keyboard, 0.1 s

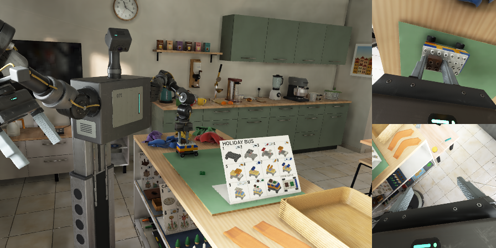R -293 212 547, 56 83 0, -8 6 -100, 110. L 9 589 1777, 0 100 0, 93 0 36, 39. Base. Camera 702, 1 26 97, 100 -5 0

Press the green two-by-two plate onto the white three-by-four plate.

L> d1 r5 s3
